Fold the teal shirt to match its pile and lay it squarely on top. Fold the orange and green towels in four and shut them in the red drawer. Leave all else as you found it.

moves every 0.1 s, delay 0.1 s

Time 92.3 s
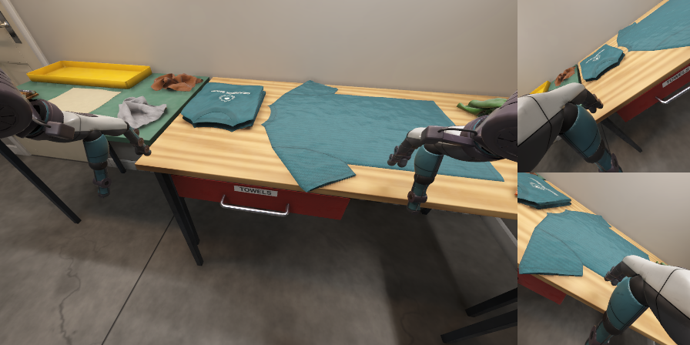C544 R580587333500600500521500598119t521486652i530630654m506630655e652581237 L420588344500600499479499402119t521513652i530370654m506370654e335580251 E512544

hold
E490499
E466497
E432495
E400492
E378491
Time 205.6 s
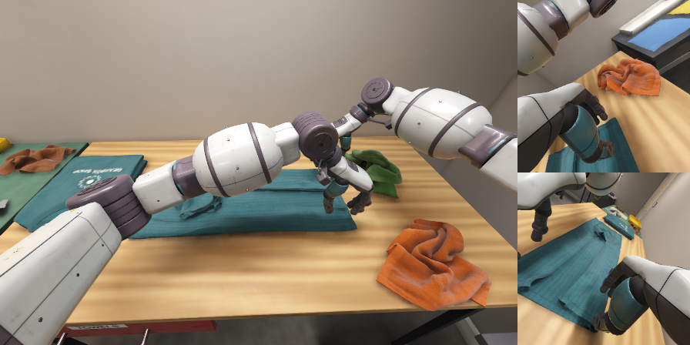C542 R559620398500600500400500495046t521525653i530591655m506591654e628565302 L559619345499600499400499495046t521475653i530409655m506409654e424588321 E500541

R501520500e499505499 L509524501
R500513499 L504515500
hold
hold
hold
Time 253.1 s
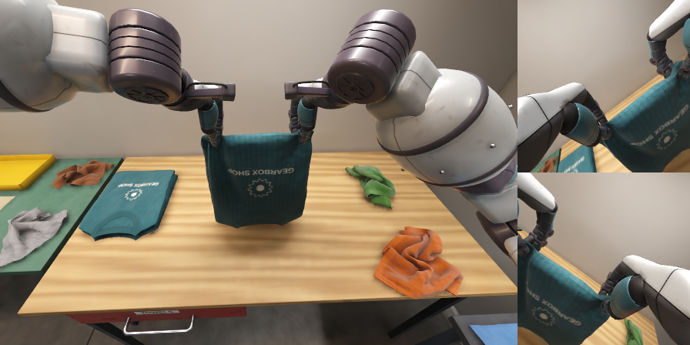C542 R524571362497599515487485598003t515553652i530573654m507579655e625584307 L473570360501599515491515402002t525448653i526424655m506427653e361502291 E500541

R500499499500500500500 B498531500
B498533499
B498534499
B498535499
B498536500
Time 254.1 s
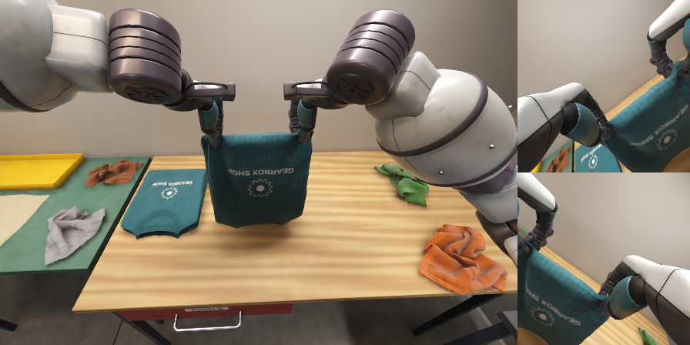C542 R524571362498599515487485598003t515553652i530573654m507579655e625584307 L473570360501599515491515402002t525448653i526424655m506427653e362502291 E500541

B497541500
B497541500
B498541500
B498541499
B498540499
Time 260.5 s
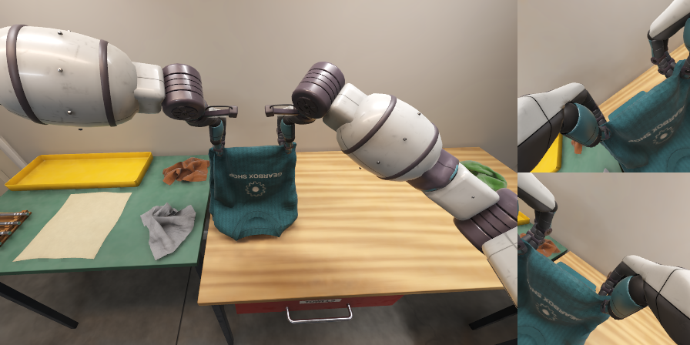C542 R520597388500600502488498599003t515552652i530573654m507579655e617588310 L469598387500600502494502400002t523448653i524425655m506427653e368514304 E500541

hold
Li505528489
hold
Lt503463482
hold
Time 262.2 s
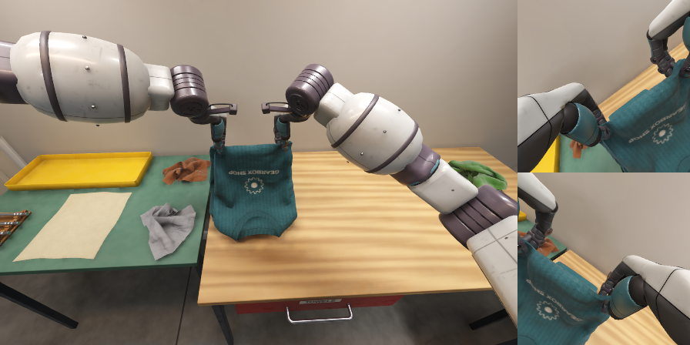C542 R518603399500600498487502599003t515552652i530573654m507579654e611589313 L467603397499600498493498400002t523448653i524424655m506427653e372516309 E500541

R499510516499500500500 L498510516499500500500e507505507
R499510516498500499500 L498511516498500500500e509503508
R499510515 L499510516e509503508
R499511515499500500500 L498511515499500501500
R499511515499500500500e493498504 L499511515499500501500
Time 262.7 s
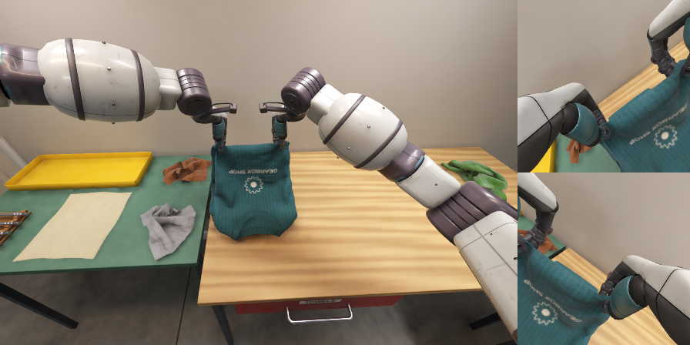C542 R517608407501600495487505599003t515552652i530573654m507579654e606589316 L466608405500600494493494400002t523448653i524424655m506427653e376519313 E500541

R500510515499501500500 L499510515498500500500
R500510515498501500500 L499511515
R500513514498500500500 L499513514498500500500
R500512515498500500500 L499513515498500500500t503463481
R501512514 L500512515498500500500
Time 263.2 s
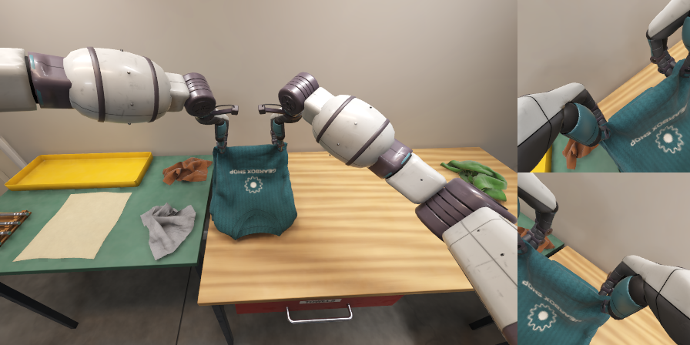C542 R517615415501600491488509599003t515552652i530573653m507579654e601589319 L466615413499600491493491401002t523448653i524424655m506427653e381523317 E500541

R500513514499500500500 L501513514
R500513514498500499500 L500513514499500501500
R500513514498500499500 L500513514498499500500
R500513513498500500500 L500513513498500500500e512507508
R500515513498500500500 L499515513498500500500e512507508
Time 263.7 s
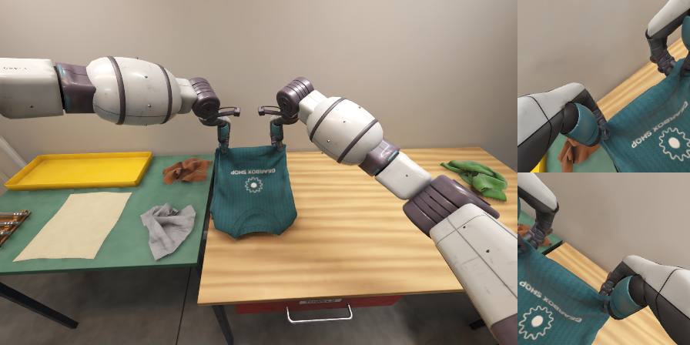C542 R517621423502599487488513598003t515552652i530573653m507578654e596589321 L466622421499599487493487401002t523448653i524424655m506427653e387528322 E500541

R501514513 L500513513498500501500
R501514513499500499500 L500514513498500500500
R500514512498500499500 L500514513498500500500
R500514512498500500500 L499515512498500500500
R500514513498500500500 L499515512498500501500
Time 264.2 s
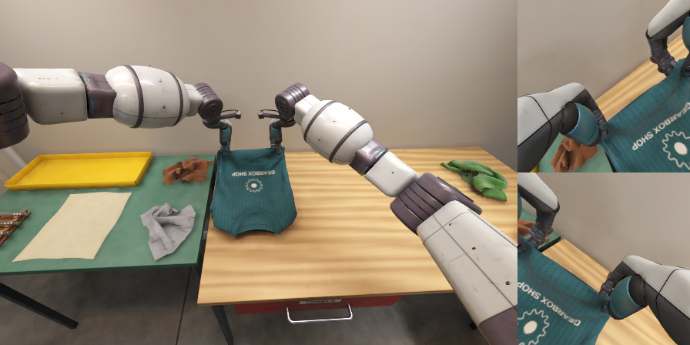C542 R517629429502599483488517598003t515552652i530573653m507578654e589590323 L466629427499598483493482402002t523448653i524425655m506427653e394534326 E500541

R500515512498500500500 L500515512498500501500
R501514512497500499500 L500514512498500500500
R501515511 L500515511498499500500
R501515511498500500500 L500516511498499500500
R501516511498500500500e486495505 L500517511497500501500e519512507
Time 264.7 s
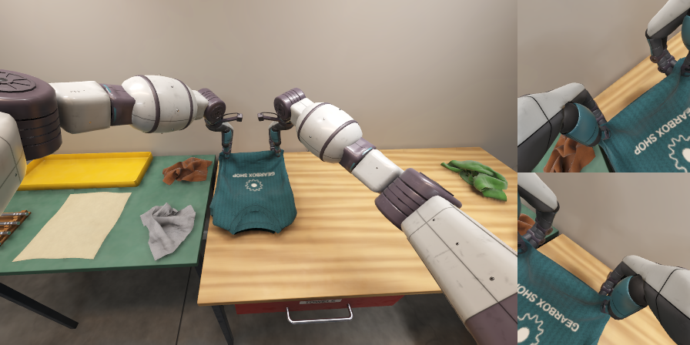C542 R517637435503598478488522597003t515552652i530573653m507578654e582589326 L466637433499598478494478403002t523448653i524425655m506427653e401541330 E500541

R501516511498500499500 L501516511497500501500
R501514510498500499500 L501514511498500500500
R501513507498500500500 L501513508499500500500
R501508505499501500500 L500509505499500500500
R500502503
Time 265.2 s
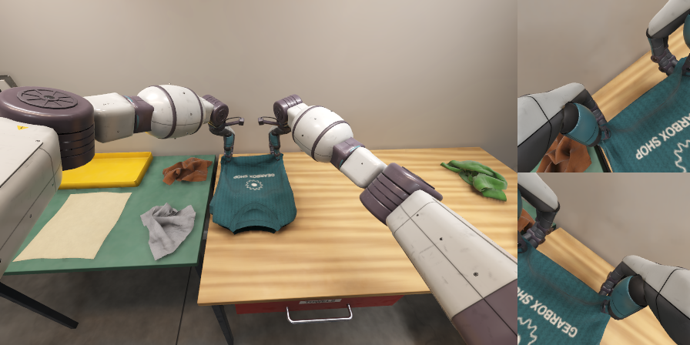C542 R517646440503596474488527596003t515552652i530573653m507578654e573587329 L466646439498596473494473404002t523448653i524425655m506427653e410549333 E500541

L500501500
hold
hold
hold
hold
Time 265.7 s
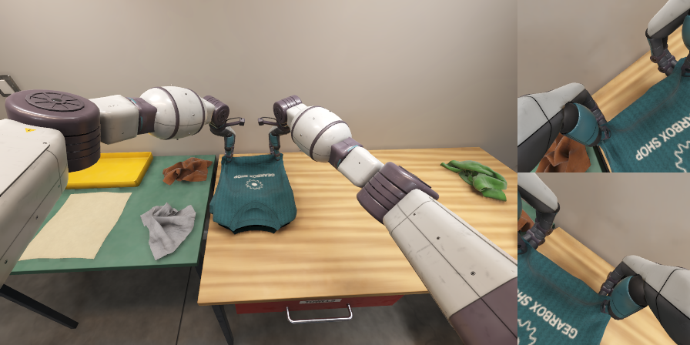C542 R517646441503596474488526596003t515552652i530573653m507578654e572587329 L467646439498596473494473404002t523448653i524425655m506427653e412550333 E500541

L499500500
hold
hold
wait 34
R501502501499500500500 L500502502
R501504503 L501504503499500501500
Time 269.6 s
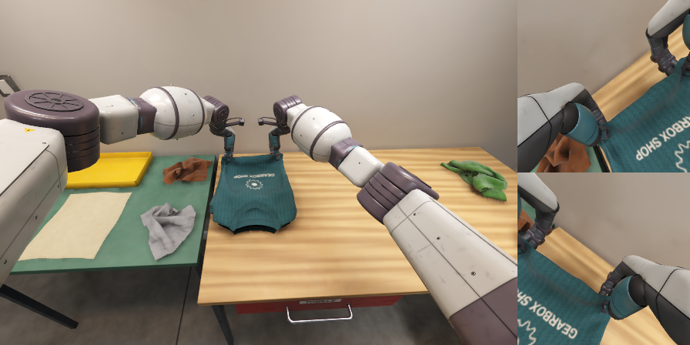C542 R517646441503596474488526596003t515552652i530573653m507578654e572587329 L467646439499596473494473404002t523448653i524425655m506427653e411550333 E500541

R502507505498499499500 L501507505498500501500
R502509507497499499500 L501509507498500501500
R501510507497500499500 L501510507497500500500
R501511506498500499500 L500510506497500500500
R501510505498500499500 L501510505498500501500
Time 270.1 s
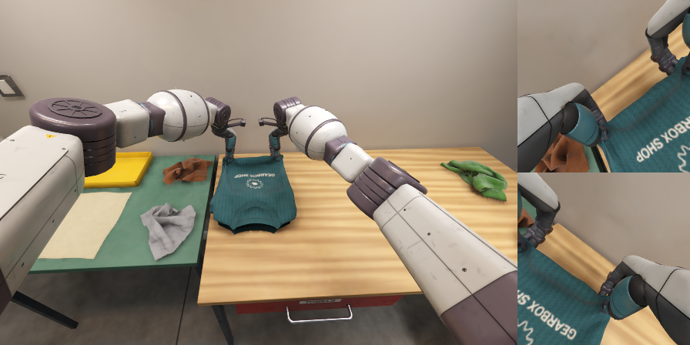C542 R518650444504595470488531594003t515552652i530573653m507578654e566585331 L467650442498595470494470405002t523448653i524425655m506427653e418555335 E500541

R502509505497500500500 L500510505498500501500
R500509505497500500500 L501511504497500501500
R501511504497500499500 L500511504497500500500
R500509503498500499500 L501509504497500500500
R500506502499500499500 L499507502
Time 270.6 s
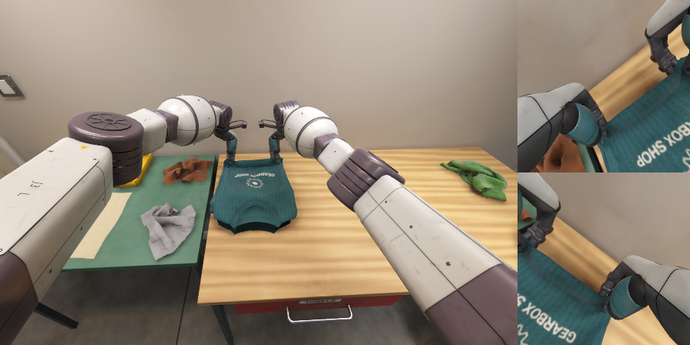C542 R518655446504593464488536593003t515552652i530573653m507578654e553580333 L467655444497594465494465407002t523448653i524425655m506428653e428562336 E500541

R500504501 L500503501
L500501500500500501500
hold
hold
hold
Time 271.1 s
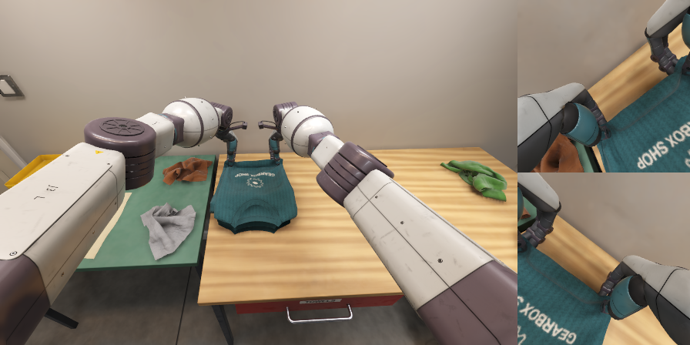C542 R519657446505593463488537592003t515552652i530573653m507578654e549577334 L468657445497593463494463407002t523448653i524425655m506428653e432564336 E500541

hold
hold
hold
R501500500
hold
hold
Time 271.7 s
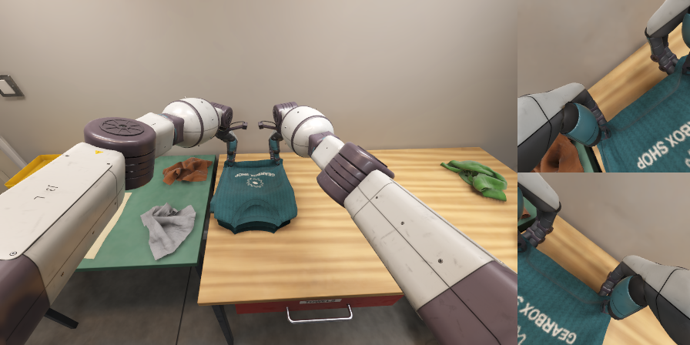C542 R519657446505593464488537592003t515552652i530573653m507578654e549578334 L467657445497593463494463407002t523448653i524425655m506428653e432564336 E500541

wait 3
R500500501501499500500m500487495 L500500501501500500500t503464482
R500500502502499500500t509522490i499488495m499492497 L500500502503500499500t501477489i505520492m500502498
R501500502503500501500t507496498i500504499m499503499 L499499502503500499500t499504498i505502498m500491501
R501500502503500501500t506477501i500515501m499510500 L499499502503500500500t497523500i504488500m500484502
R501500501503500500500t506474501i500517501m500512500 L500499502503500500500t497525500i502484500m500485502
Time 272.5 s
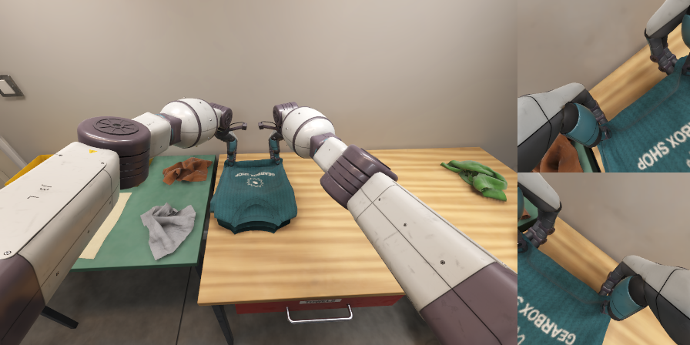C542 R519657447505594466488534593005t516551652i530574653m506579654e552580333 L467657445498594466494466406004t525450653i528425654m506425653e429563336 E500541

R500499501504500500500t502475501i500515502 L501499502504500500500t497525500i502484501m500490501
R500499501504500501500t500490500i500505500m500503500 L500499501504500499500t499510500i501494500m500497500e490493500
R499500501503500501500t499499500 L500500501503500499500t500501500e492493500
R500500502503500501500i500498500 L499499502503500500500i500502500e493495499
R500501502503500501500 L500501501503500500500
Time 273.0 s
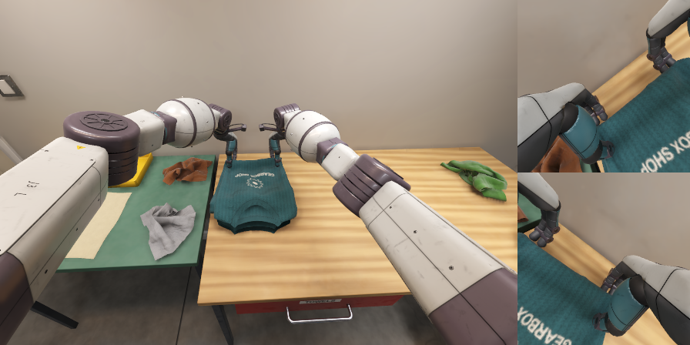C542 R519657448504596472487528595045t522525653i530590654m506590654e559584332 L467656447498596472494472404045t521476653i530409655m506410654e425560336 E500541

R500499502503500501500t500502500i500501500 L500499502504500499500
R500498502503500500500t500505500i500499500m500499500 L500499502504500499500
R500500501503500500500t500501500 L499500501503499500500
R499500501503500501500t500499500i500499500 L500499502503500500500
R500501501502500501500
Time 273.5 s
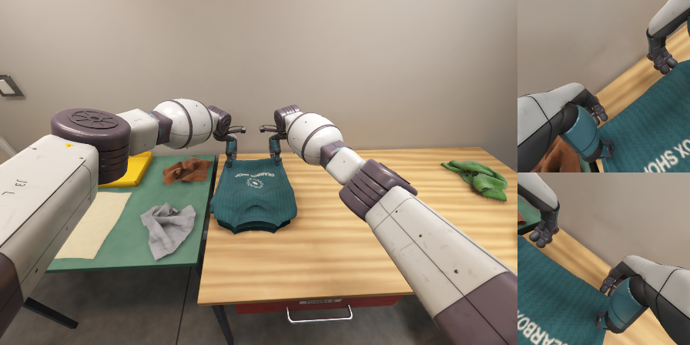C542 R519656449503597478487523597040t521529653i530589654m506589654e563587330 L467657447499598478494478403042t521473653i530411655m506410654e421559335 E500541

R500501501501500500500m500501500
hold
R500499500
hold
hold
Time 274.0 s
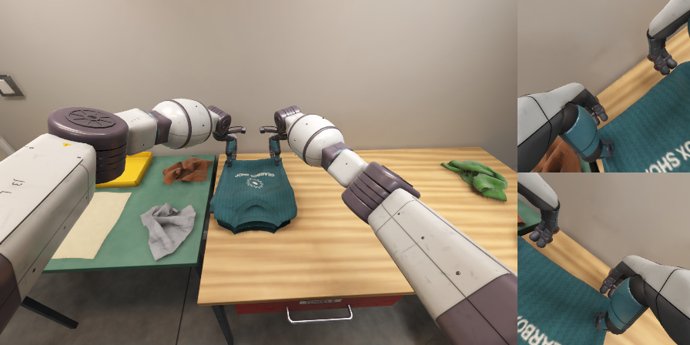C542 R518657450503598480487520597042t521527653i530589654m506590654e564588330 L467656448498598480494480402042t521473653i530411655m506410654e420558335 E500541

R500496501503500500500 L500496501503500500500
R499489503506500501500 L500490503506500499500
R500482503509501501500e525504494 L499482503510499499500
R500476502512501502500e531506492 L499476501513500499500
R501474498511499502500e531506491 L499473498511502499500
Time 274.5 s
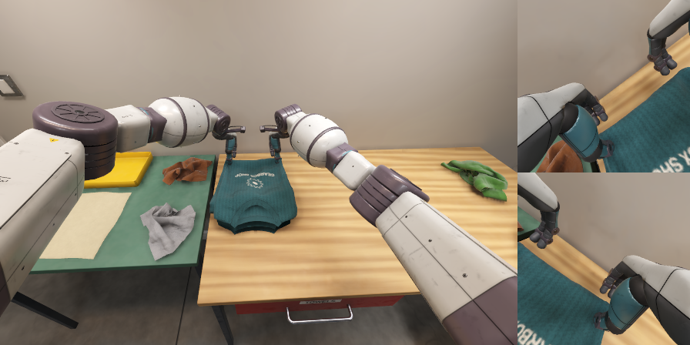C542 R518652451502599488488513598042t521527653i530589654m506590654e570589328 L467653449499599488494488401042t521473653i530411655m506410654e415554334 E500541

R503473495508497502500e527503492 L498474496507504499500
R508472492504496501500e527498493 L493473492503505499500
R514472487501495500500 L488472488501507499500
R520472481500494500500 L482472483500508500500e468478486
R524472477499494500500 L479472478500508500500
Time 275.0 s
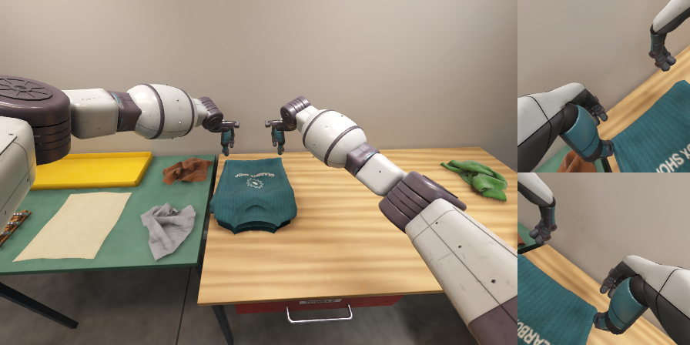C542 R521638448501600501482499598042t521527653i530589654m506590654e586590324 L464638447500600501486501401042t521473653i530411655m506410654e401543330 E500541

R527474474499494501500 L478473476499507500500
R527479473499494501500 L477478475499507500500
R527486474499493500500 L477485475499509500500
R526491476499491500500 L477490477499510499500e468494479
R526493476499489500500 L477494476499512499500
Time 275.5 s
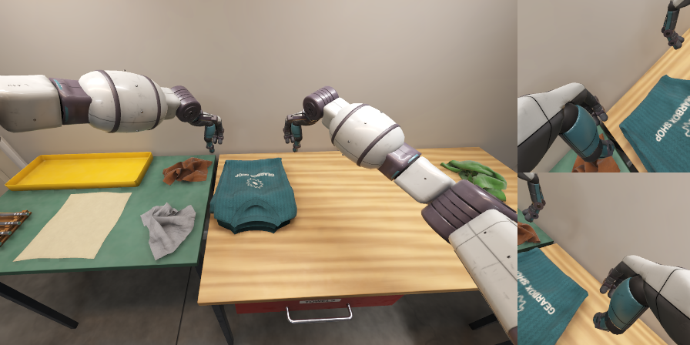C542 R535625435500600501471499596042t521527653i530589654m506590654e606589316 L453626435500600501472501404042t521473653i530411655m506410654e382534320 E500541

R526495475498487500500 L478495475499513500500
R527496473498487500500 L477496473499513500500
R528497473499487500500e532495478 L477497473499513500500
R524499476499489501500 L479498476499511500500
R518500482499491501500 L484499482499509500500
